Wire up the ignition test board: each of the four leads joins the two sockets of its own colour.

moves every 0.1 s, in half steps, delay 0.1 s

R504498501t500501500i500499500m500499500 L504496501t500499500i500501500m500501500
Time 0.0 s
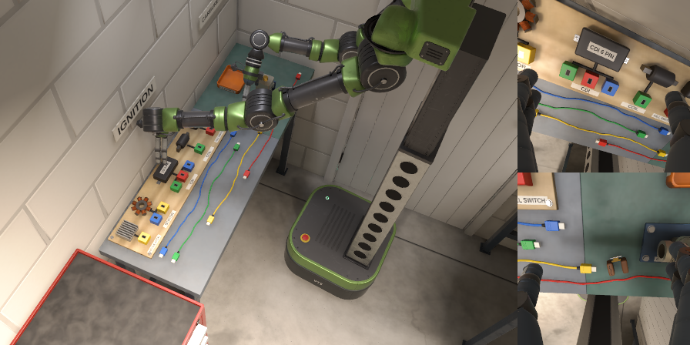C557 R511874583496600498528504596126t500425646i512574647m488574647e605814589 L437864510500600500507500600126t500575645i512426647m488426647e520787489

R507488511502504501500t500509500i500491500m500491500 L509494505497498503500t500491500i500509500m500509500
R515474525508512502500t500512500i500488500m500488500 L518490510496494507500t500488500i500512500m500512500
R526456545514524502500t500511500i500489500m500489500 L532486518492488512500t500489500i500511500m500511500
R535438563520534504500t500510499i500490499m500490499 L545482524489482516500t500489500i500511500m500511500
R542424575524540503500t500511500i500489500m500489500 L551478530486478519500t500489500i500511500m500511500
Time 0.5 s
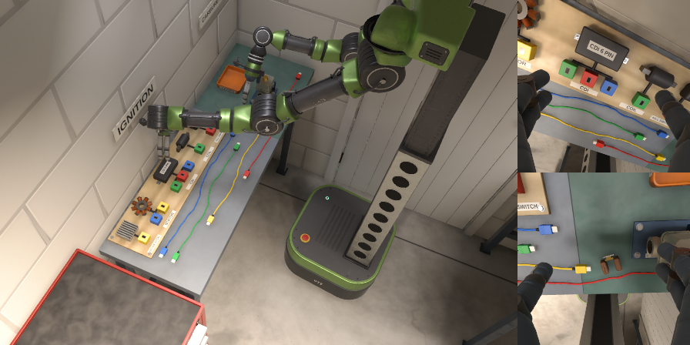C557 R513870588495600503536499593107t500437646i512561647m488561647e607816590 L439863511496600497503503600107t500563646i512438647m488438647e525793490

R545418580526542504500t500511500i500489500m500489500 L555476531484478520500t500489500i500511500m500511500
R544418584528544504500t500512500i500488500m500488500 L553476533484476520500t500489500i500511500m500511500
R542418584528544504500t500511500i500489500m500489500 L551476532484476520500t500489500i500511500m500511500
R542418584528544504500t500511500i500489500m500489500 L551478532484476520500t500489500i500511500m500511500
R542418584528544504500t500511500i500488500m500488500 L551478532484478520500t500489500i500511500m500511500
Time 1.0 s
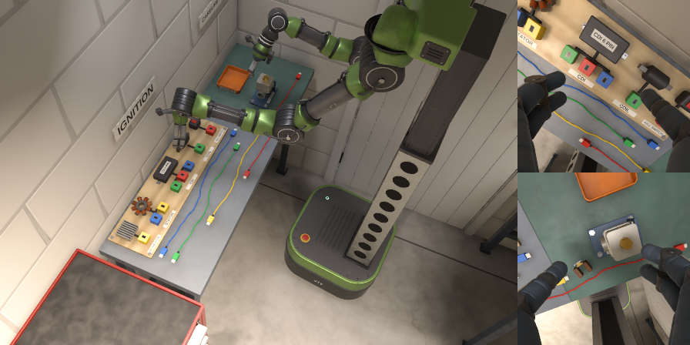C557 R521854605495597522561485578073t500454646i512544647m488544647e616819590 L448859517484598485486513598074t500546646i512455647m488455647e543809494

R544418584526544504500t500512500i500488500m500488500 L553478533484478520500t500489500i500512500m500512500
R544418584526544504500t500512500i500488500m500488500 L553476533485478523500t500488500i500512500m500512500
R544416584529544502500t500512500i500488500m500488500 L553476533485476523500t500488500i500512500m500512500
R544418584529544502500t500513500i500488500m500488500 L553478533485476523500t500487500i500513500m500513500
R542418584529544502500t500506499i500496499m500496499 L551478532484476520500t500498499i500502499m500502499
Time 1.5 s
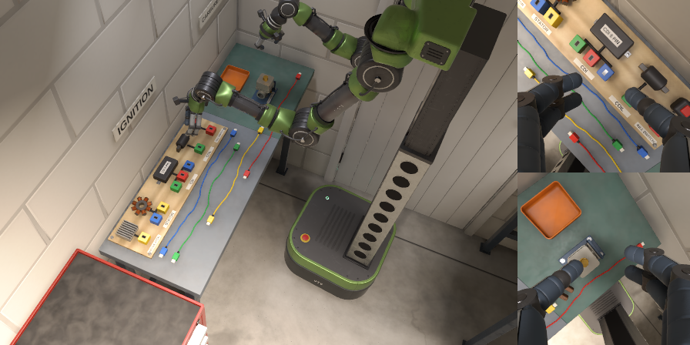C557 R529837622502592540582475552039t500471646i512528647m488528647e618820591 L458854523474592471468521593041t500529646i512472647m488472647e558817498

R542418584528544504500t500518494i500486496m500486496 L551478532484478520500t500487496i500510497m500510497
R542418584528544504500t500504499i500497499m500497499 L549478531484478520500t500495500i500505500m500505500
R542418584528544504500t500516494i500487496m500487496 L549478531485478523500t500488497i500509498m500509498
R541418585528544504500t500495503i500501502m500501502 L551480532485476523500t500478490i500518494m500518494
R541418585529544502500t500507498i500494499m500494499 L551478532483476522500t500496499i500503499m500503499
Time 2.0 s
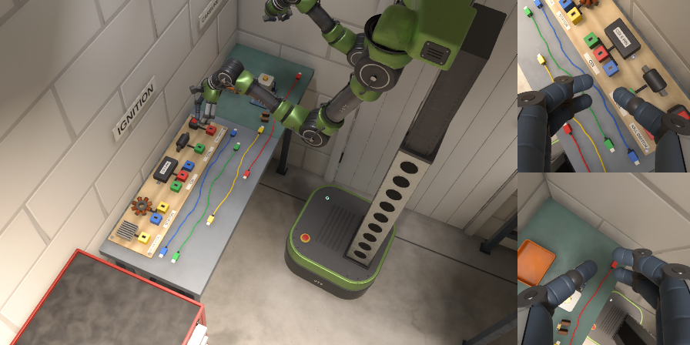C557 R537821640514583554594471519010t500488642i512515644m488515644e615819593 L468850530467583456451525584017t500516644i512482645m488482645e568820500

R542418584529544502500t500492504i500505503m500505503 L551480532484476520500t500508503i500496502m500496502
R542418584528544504500 L549478531484476520500i500491504m500491504
R538424576526540504500 L546480528486478519500
R532434566522534503500 L539484524487482517500
R524452547516524501500i500501500m500501500 L528488517490488512500t500501501
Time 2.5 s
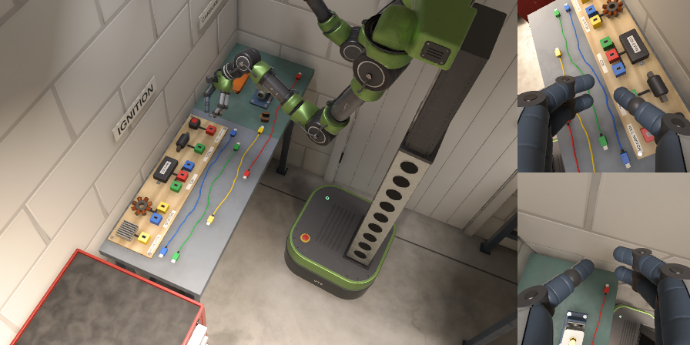C557 R545805657530573562595474485021t500481646i512519647m488519647e609815597 L477846536464573442435525571020t500519645i512482646m488482646e574821503

R515472525510514501500t500499500
hold
L504498499
hold
hold
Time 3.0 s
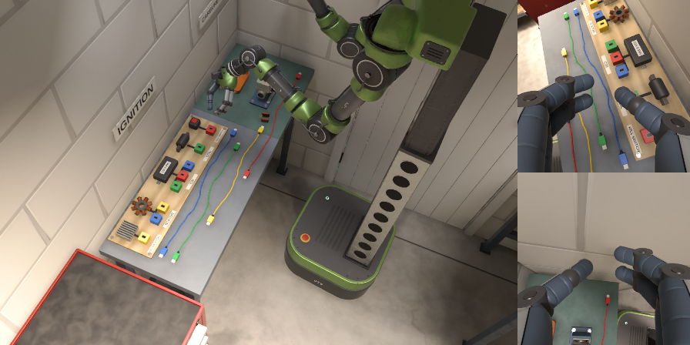C557 R547800662535569563594475476022t500480646i512519647m488519647e606814599 L479845537464569438431525568021t500520646i512482646m488482646e575821504

hold
R502500499
L502498499
R505498497
L503498497
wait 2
L502498499
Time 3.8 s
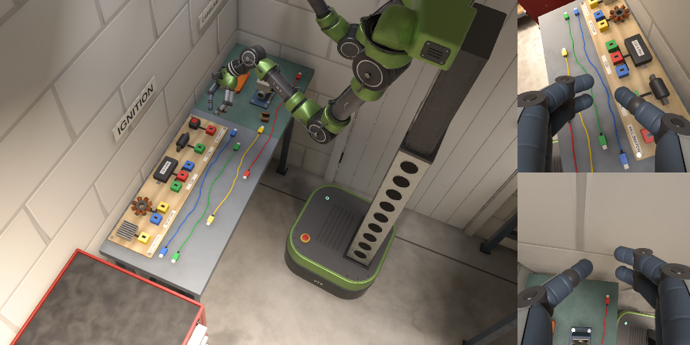C557 R548800661535569563594475476022t500480646i512519647m488519647e606814599 L480845537464570438431525568021t500520646i512482646m488482646e575821504

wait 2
B500505501
B499513502
B499523503
R497496489 B499531505
B499540506
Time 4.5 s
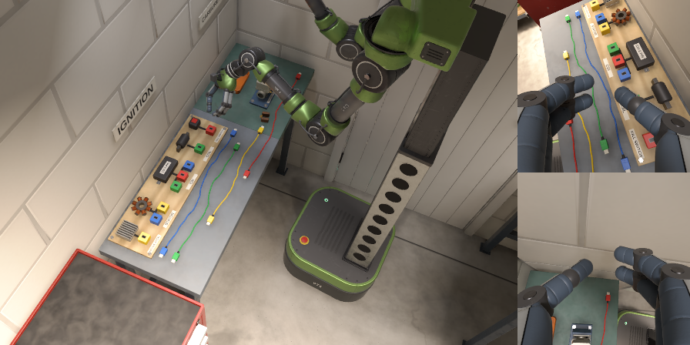C557 R546800658534570563594475476022t500480646i512519647m488519647e603814594 L478844533464569437431525567021t500520646i512482646m488482646e573821499

B498547507
B497552508
B497557509
B497561509
B497564510
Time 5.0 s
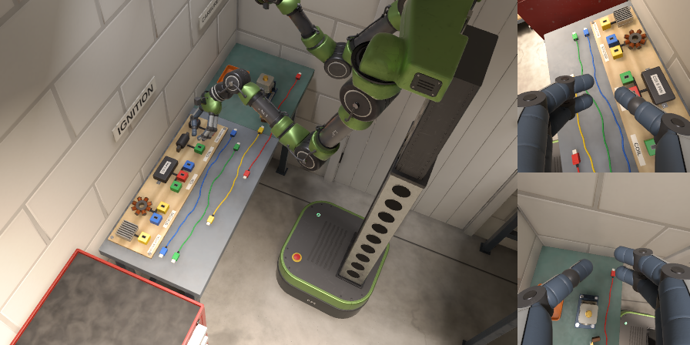C557 R530800630532569564595475479022t500480646i512519647m488519647e590814570 L466845504466569436429525565021t500520646i512482646m488482646e563821474

B497565510
B497566510
B497566510
B497564510
B497560509
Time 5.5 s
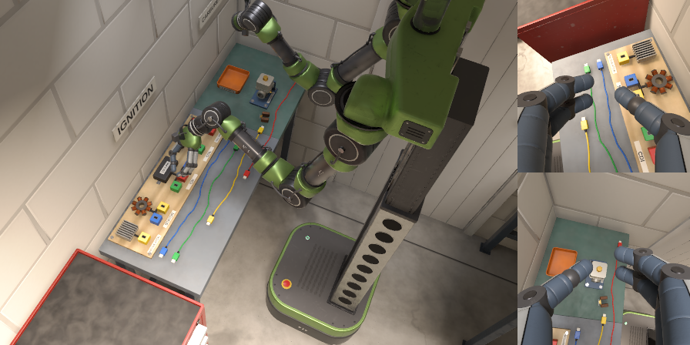C557 R511800594530569566595475483022t500480646i512519647m488519647e574814536 L452845465469570435426525563021t500520646i512482646m488482646e550821439

B498555509
R505500504 B498550508
B498544507
B498536505
B499528504
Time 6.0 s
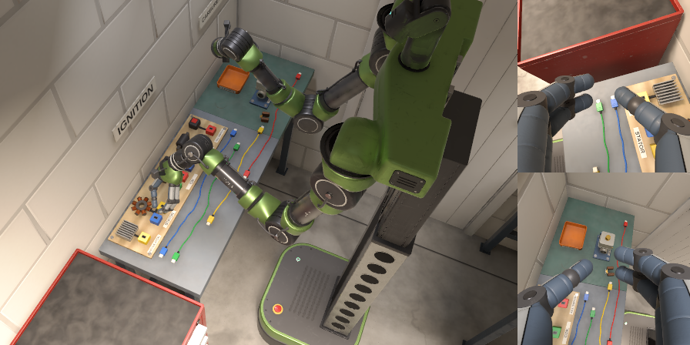C557 R496800563528569567596475486022t500480646i512519647m488519647e561814508 L441845433471570435424525561021t500520646i512482646m488482646e540821410

B499520503
B500511502
hold
hold
hold
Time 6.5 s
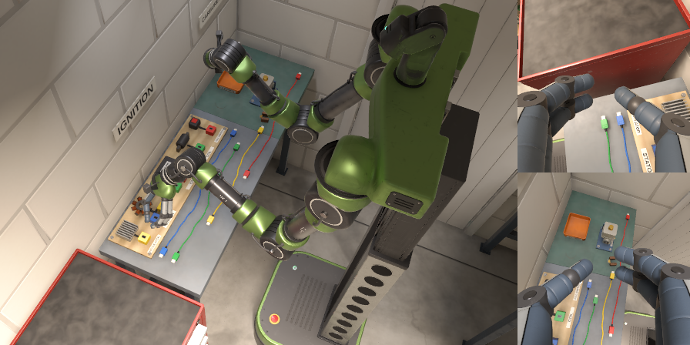C557 R491800553527569567596475486022t500480646i512519647m488519647e557814499 L438845422471570434424525560021t500520646i512482646m488482646e537821401

hold
hold
R500496494500500500500
hold
R502498499
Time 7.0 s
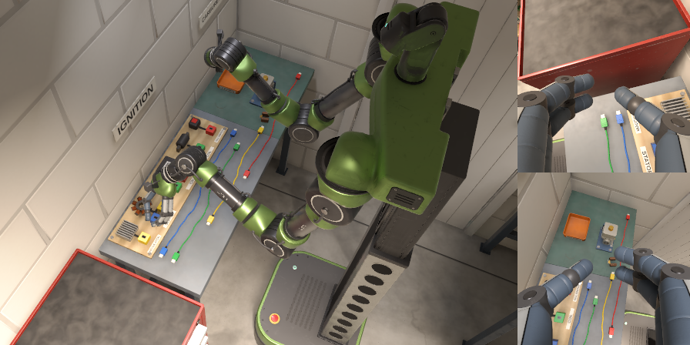C557 R492800554527569567596475487022t500480646i512519647m488519647e557814499 L438845423471569434424525560021t500520646i512482646m488482646e537821401

R504500501
hold
hold
hold
hold
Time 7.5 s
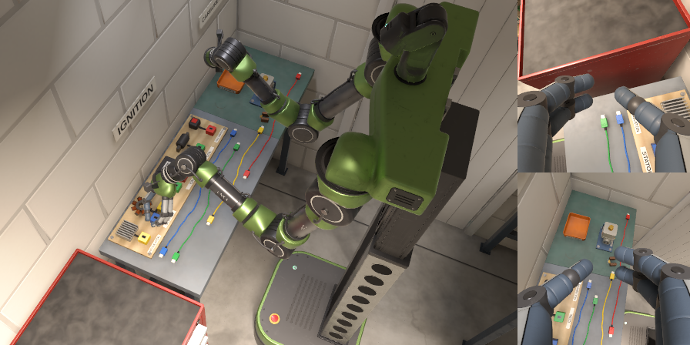C557 R492800554527569567596475487022t500480646i512519647m488519647e557814499 L438845423471569434424525560021t500520646i512482646m488482646e537821401

hold
R502504499 L502504499
R502514499e498514501 L502514499e498514501
R502528499e498530501 L502528499e498530501
R502544499e498544501 L502544499e498546501
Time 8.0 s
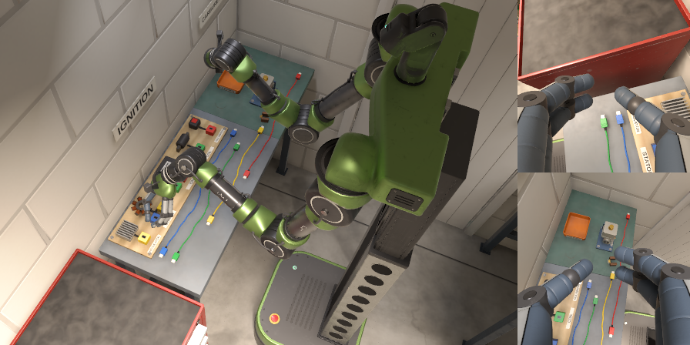C557 R492801554527569567596475487022t500480646i512519647m488519647e557814499 L438846423471570434424525560021t500520646i512482646m488482646e537822401

R502556499e500552500 L502556501e498552501
R502564499e504558499 L500566500e498554501
R502562499e502558499 L502564499e498556501
R502558499e500556500 L502558499e498556501
R502556501e498556501 L502554499e498556501
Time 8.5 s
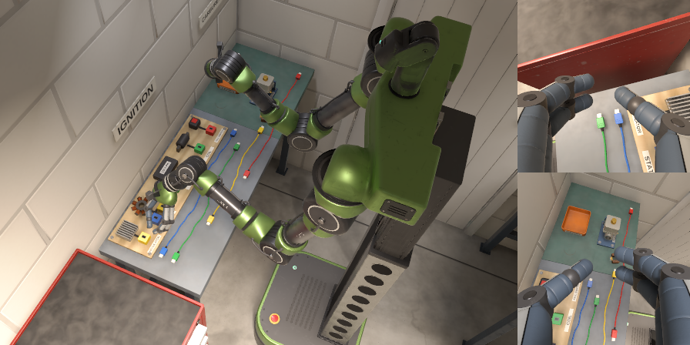C557 R492813554527569567596475487022t500480646i512519647m488519647e558825498 L438858423471569434424525560021t500520646i512482646m488482646e537832401

R502556501e498556501 L502554499e498556501
R502556501e498556501 L502556499e498556501
R502556499e498556501 L502556499e498556501
R502554499e498556501 L502556499e498556501
R502554499e498556501 L502554499e498556501
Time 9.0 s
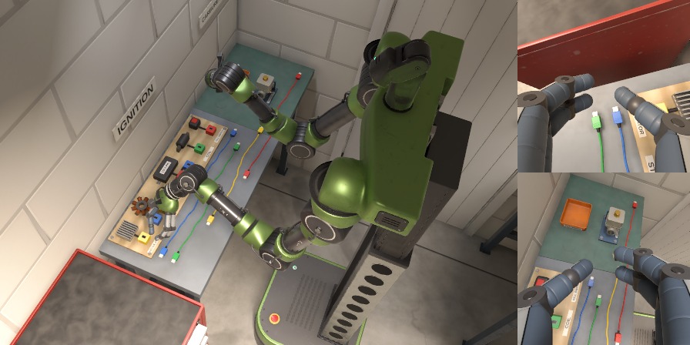C557 R492825554527569567596475487022t500480646i512519647m488519647e558836499 L438869423471569434424525560021t500520646i512482646m488482646e537843401

R502556499e498556499 L502556499e498556501
R502554499e498554501 L502554501e497556503
R502556499e498556501 L502554501e498556501
R502554499e498556501 L500552500e497556503
R502552499e496556501 L501554498e498556501
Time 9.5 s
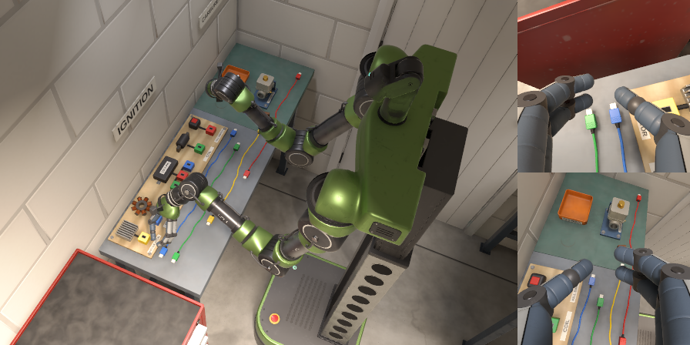C557 R492836554527569567596475487022t500480646i512519647m488519647e558848498 L438881423471569434424525560021t500520646i512482646m488482646e537855401

R502548499e493554502 L501548498e495556503
R501538498e491546503 L502538499e495550503
R501524498e491530502 L502524499e495534503
hold
R502502499
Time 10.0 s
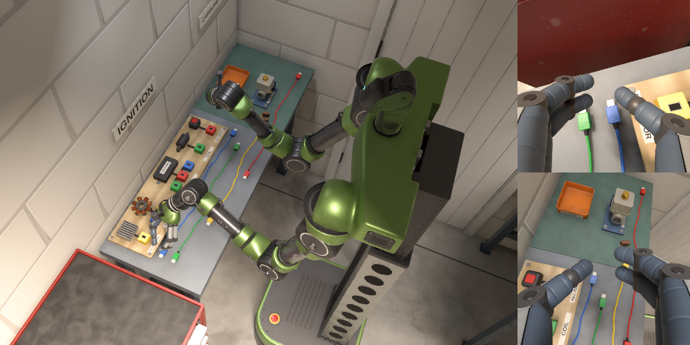C557 R492845554527569567596475487022t500480646i512519647m488519647e557858499 L438889423471570434424525560021t500520646i512482646m488482646e537865401

hold
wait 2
R502504501
R504524501 L501500502
R507548504 L503502505
R510586507 L506504508
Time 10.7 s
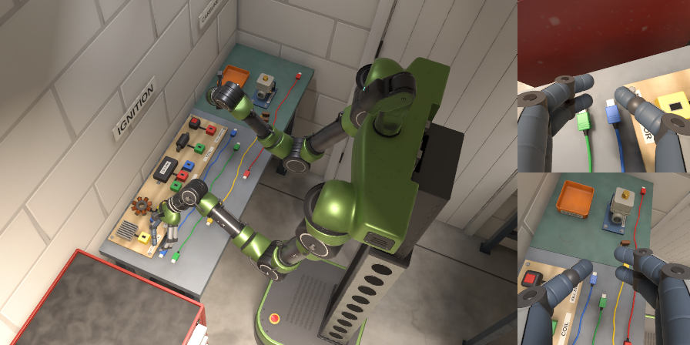C557 R492846554527569567596475487022t500480646i512519647m488519647e557859499 L438889423471570434424525560021t500520646i512482646m488482646e537866401

R512614510 L507506511
R514636510500502500500 L507506512500498500500
R516644511 L507506512
R516646511 L507506512
R514642510 L507508512
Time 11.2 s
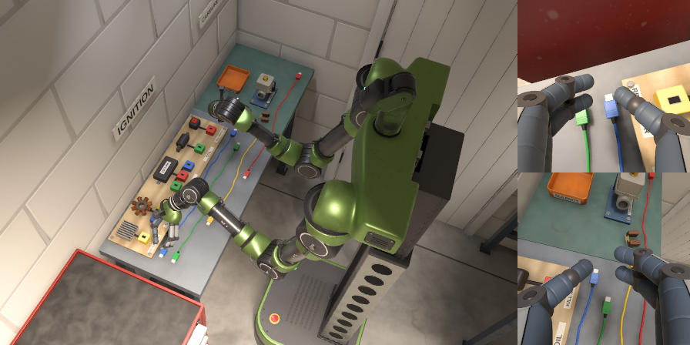C557 R494868556528569566596475486022t500480646i512519647m488519647e569864496 L439891425472569434423525559021t500520646i512482646m488482646e537866402

R512624508 L507506511
R511598505 L506504508
R509560505
R506530502
hold
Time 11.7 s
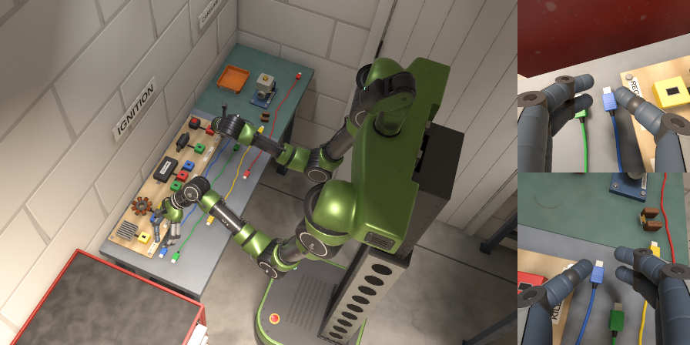C557 R496891558528569566596475485022t500480646i512519647m488519647e578867495 L440892427472569434423525559021t500520646i512482646m488482646e537866403

hold
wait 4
R501496498
hold
hold
hold
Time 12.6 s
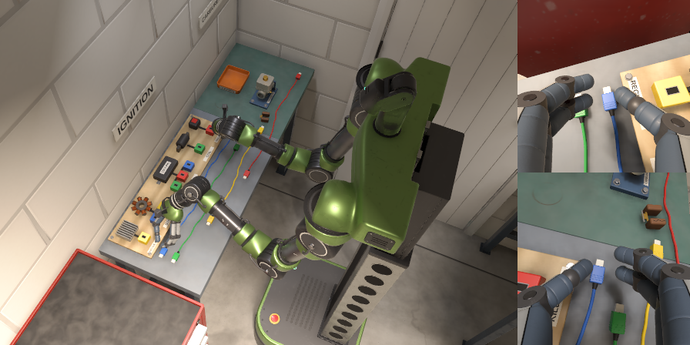C557 R496892558528569566596475486022t500480646i512519647m488519647e578867494 L440892428472569434423525559021t500520646i512482646m488482646e537866403

R500536500 L502536499500498500500
R498568499500502500500 L502570499
R501584498 L502584499
R501570498 L502572501502500501500
R501544498 L502546501
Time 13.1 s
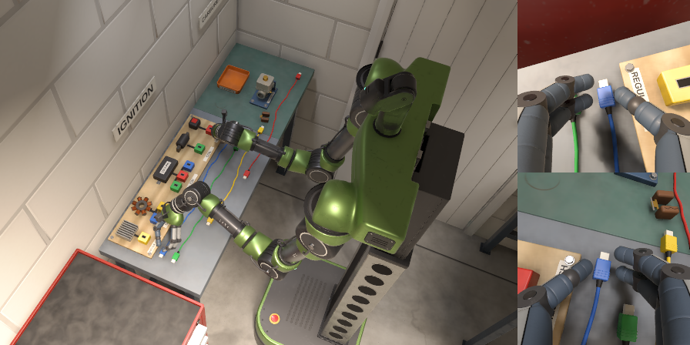C557 R495902558529569566596475485022t500480646i512519647m488519647e579867494 L440902428473569433423525558021t500520646i512482646m488482646e537866402

hold
Lt500503501
Lt500505501
R500504500t500496501
Lt500507502
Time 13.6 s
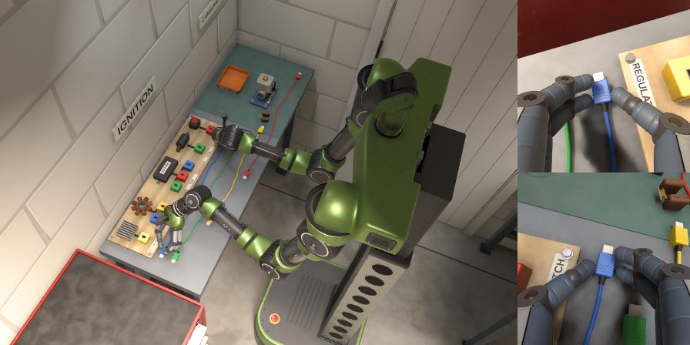C557 R496905558528569566596475485019t500483645i512519647m488519647e579867494 L440905428472570434423524559017t500516644i512482646m488482646e538866402

Rt500502501i500494500m500494500 Lt500499502i500504500m500504500
Rt500503501
Lt500498501i500504500m500504500
Rt500498501i500494500m500499500 Lt500504501i500504500m500499500
Ri500494500m500499499 Li500504500
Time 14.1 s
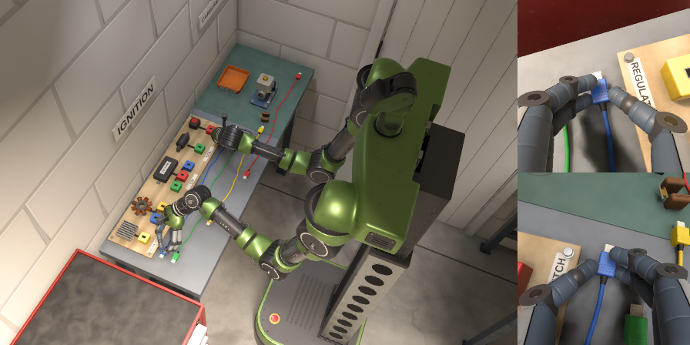C557 R495906558528569566596475485013t500486645i512514647m488517648e579867494 L440906428472570434423524559012t500513645i512485646m488482647e538866402

Ri500494500 Li500504500
Rt500498500i500494500 Li500505500
Rt500501499i500499499m500498499
Rt500515494i500490495m500487496 Li500505500
Rt500527485i500480488m500476489 Li500505500
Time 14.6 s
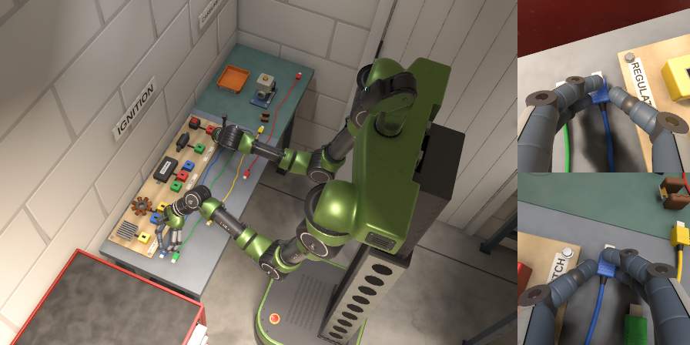C557 R495906558528569566596475485009t500486645i512507646m488517647e579867494 L440906428472570434423524559010t500514645i512491646m488481647e538866402

Rt500534478i500474484m500468484 Lt500496499i500504498m500506498
Rt500528483i500483490m500469485 Lt500482492i500513493m500517494
Rt500520489i500491495m500471486 Lt500471482i500522486m500527487
Rt500513494i500496498m500474489 Lt500469479i500522486m500531485
Rt500508497i500500501m500479491 Lt500472481m500533484
